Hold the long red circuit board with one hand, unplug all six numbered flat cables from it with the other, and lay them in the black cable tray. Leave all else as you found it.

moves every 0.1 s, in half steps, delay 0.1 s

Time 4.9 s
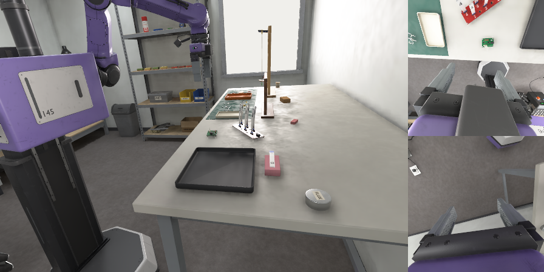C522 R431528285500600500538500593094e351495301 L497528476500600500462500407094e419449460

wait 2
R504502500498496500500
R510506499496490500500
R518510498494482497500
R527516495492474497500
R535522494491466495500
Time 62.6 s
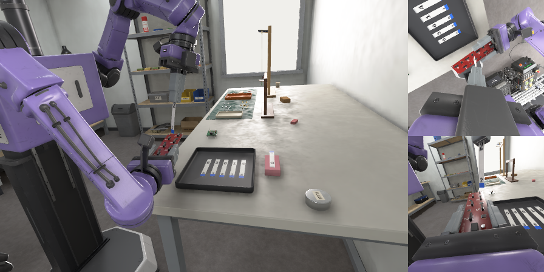C522 R470560385513500599599500487049e414493345 L480531393476592471437462432000e439456469

L540530517476432517500
L537566514478440514500
L531600512482450512500
L523626513487464509500
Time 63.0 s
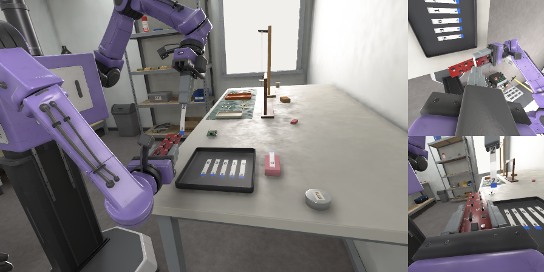C522 R469560385513500599599500487049e414493345 L486536395481586452467448421000e441457476

L517636512489474505500
L512632519494484501500
L511624525496490500500
L510614533
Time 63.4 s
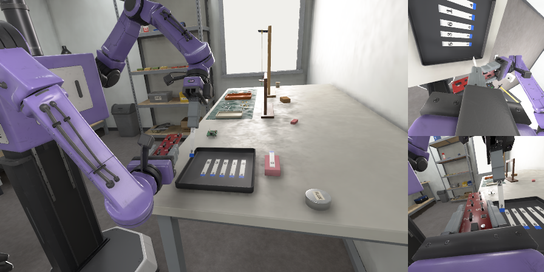C522 R470560385513500599599500487049e414493345 L489556397485582445480443420000e449464477

L508604537
L508592535
L506580533500498500528
L505556523
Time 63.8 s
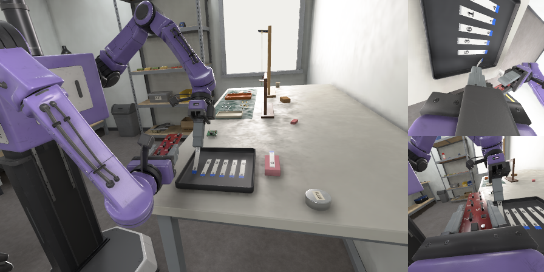C522 R470560385513500599599500487049e414493345 L490572402486582444481443420004e456472479

hold
hold
hold
hold
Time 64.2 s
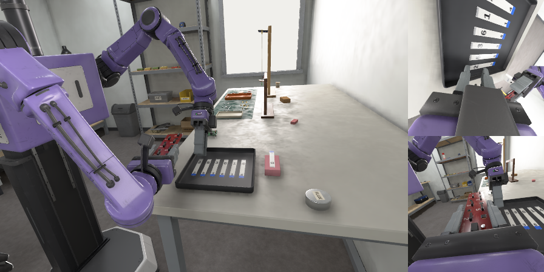C522 R470560385513500599599500487049e414493345 L491577405487582444482443420028e457474480

hold
L502482516500502498500
L504462531500506496500
L498430536502518486500
L488406533505534478500e448432518
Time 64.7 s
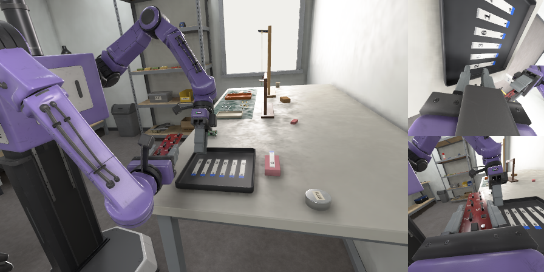C522 R470560385513500599599500487049e414493345 L491575406487582444480443420028e456473481

L478392520506548468500
L471392511506556462500
L467406504505560458500
L466424502503562458500
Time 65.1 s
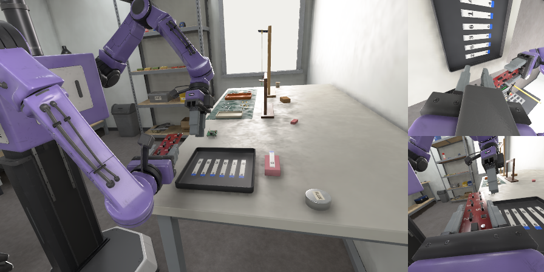C522 R470560385513500599599500487049e414493345 L488559410488585449453450427028e446460485

L466450500499562458500
L468470498495562457500
L468486496493562457500
L466494498491562459538
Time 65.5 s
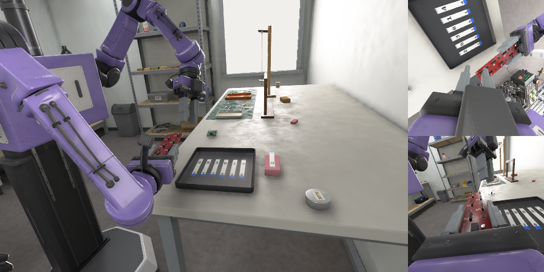C522 R470560385513500599599500487049e414493345 L484551410491587452426462444028e441456488

L466496496487562458500
L466498496485562460500
L466496496480562461500
L464500494480560463500
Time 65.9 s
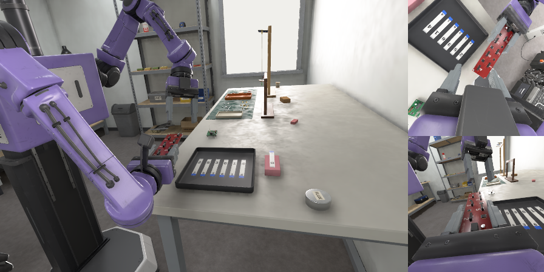C522 R470560385513500599599500487049e414493345 L478550410495586449404481478066e441457496

L467514490479554469500
L470532484481546474500
L478550481486532482500
L488556481
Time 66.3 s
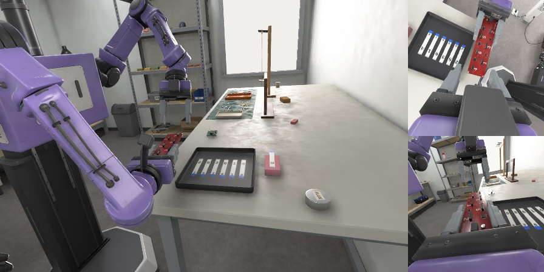C522 R469560385513500599599500487049e414493345 L473553408493581442400497507066e446463502

L494546485
L497528492498502500460
L498512496500500500460
L498504500500500500460
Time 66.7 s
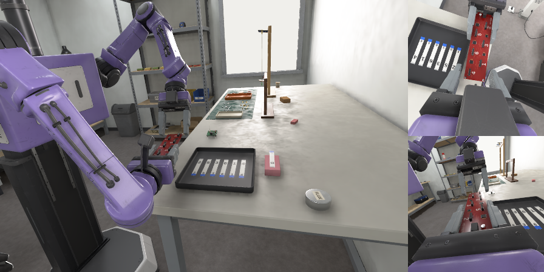C522 R470560385513500599599500487049e414493345 L472559406492580440401500513052e449466501

L500502500500500500490
L500502500500500500490
L500502500500500500490
hold
hold
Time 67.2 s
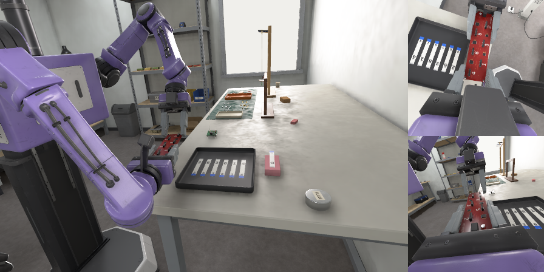C522 R470560385513501599599500487049e414493345 L472560406492579440401500513049e450466501

hold
hold
R500498500502500500517
hold
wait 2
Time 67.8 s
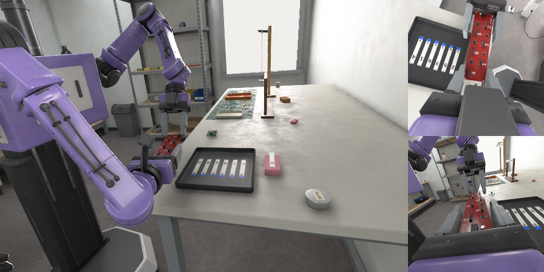C522 R470560385513500599599500487066e414493345 L472560406492580440401500513049e450466501

R497500490
R495500471e497504490
R493500443e491508475 L501498508
R488500414e485514458 L502498520
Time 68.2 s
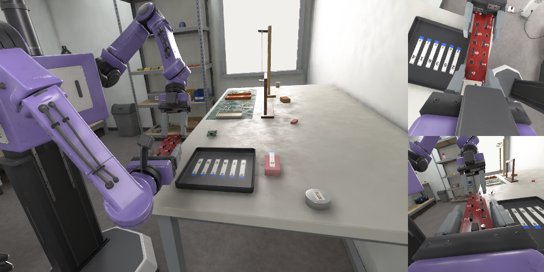C522 R469560383513500599599500487066e414494343 L472560406492580440401500513049e450466501

R484500391e476520443 L513494542500498500500
R484498379e471526436 L531486564500494500500
R482490375e467524436 L553476585500490500500
R482476379 L573466597500484500500
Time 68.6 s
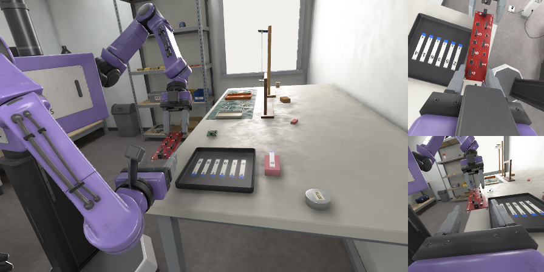C522 R467560367513500599599500487066e410497334 L475559412493580440401500511049e447467508

R484464391 L590462607502480500500
R486458414 L598462610502478500500
R491464439 L604468613502476500500
R494476465 L605478615500476500500
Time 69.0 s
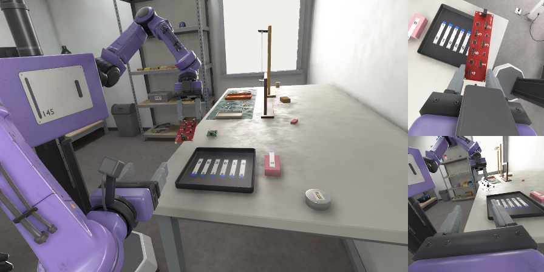C522 R465556352513500599599500487066e406498328 L486554426498580440400500503049e443467517

L609488617500476500500
R501494494 L609500619500476500500
L609512619500476500500
L605526617502476500500
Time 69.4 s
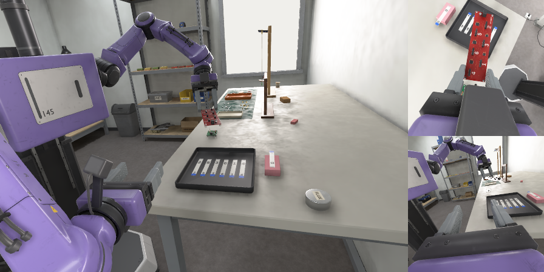C522 R465553348513500599599500487066e404497325 L504551446506580440401500489049e440472526

L602542613502476500500
L598558608502478500500
L595574604500478498500
L591586601500480498500
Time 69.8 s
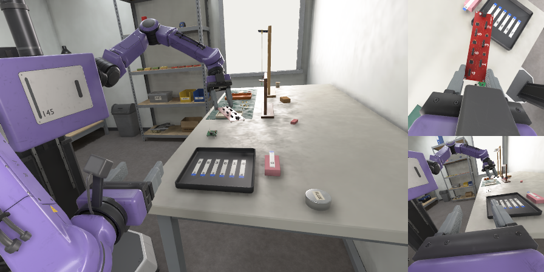C522 R465553348513500599599500487066e404497325 L519557462513580441402499478049e444480529

L578592588500482498500
L559596565500486498500
L538590541500490498500
L520578522
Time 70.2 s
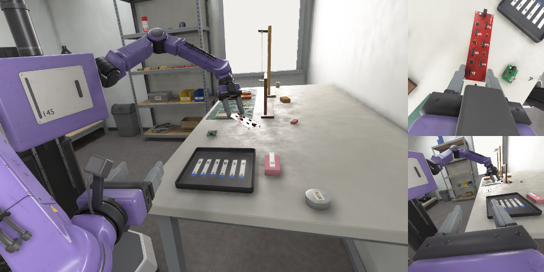C522 R465553348513500599599500487066e404497325 L530571475518580442405499470049e450490528

L509556509
L502534504
hold
hold
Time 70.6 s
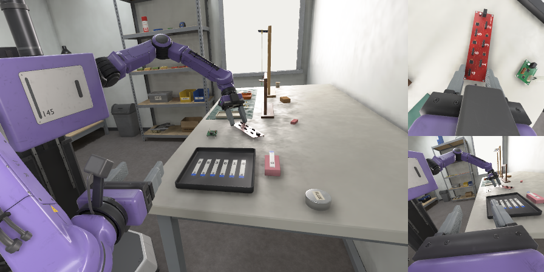C522 R465553348513500599599500487066e404497325 L532580477519580443405500468049e451494528

hold
hold
L500502500502500500517
hold
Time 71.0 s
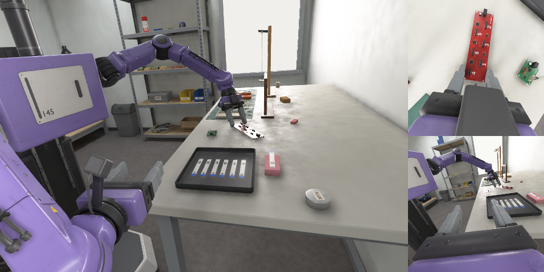C522 R465553348513500599599500487066e404497325 L532580477520580443405500468054e451494528

hold
hold
L500490500
L500470500
L500442502
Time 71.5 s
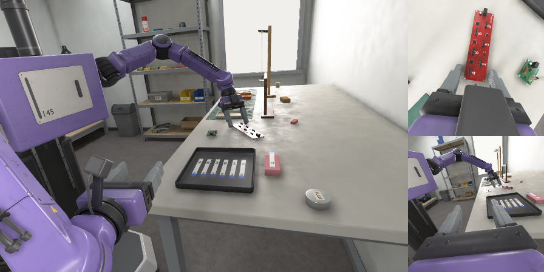C522 R465553348513500599599500487066e404497325 L532580477520580443405500468066e451493528

L497414506
L495394511
L494384517
L491390521
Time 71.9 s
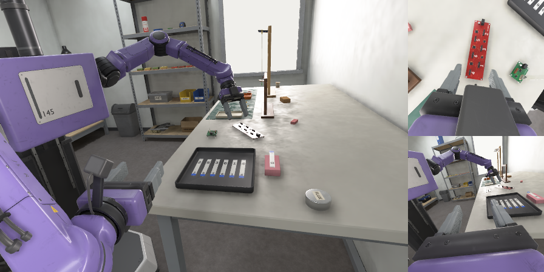C522 R465553348513500599599500487066e404497325 L532567478520580443405501468066e447486530

L494404519
L494430515
L497458510
L498480504
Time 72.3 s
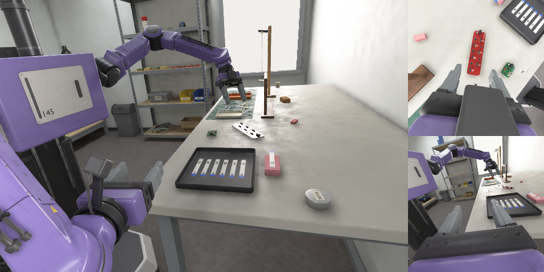C522 R465553348513500599599500487066e404497325 L531553481520580443405501467066e443482532

hold
hold
hold
hold
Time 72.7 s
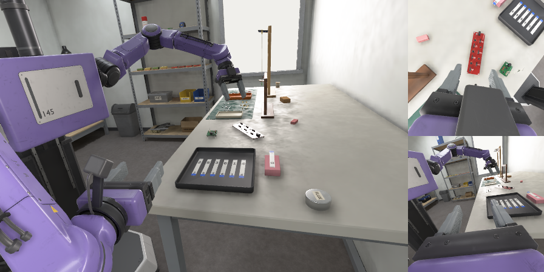C522 R465553348513500599599500487066e404497325 L530552481520580443405500468066e442481532

hold
hold
hold
hold
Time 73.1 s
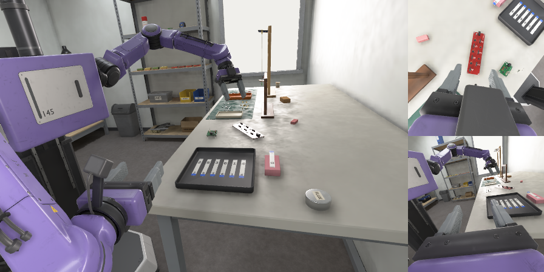C522 R465553348513500599599500487066e404497325 L530552481520580443405500468066e442481532

hold
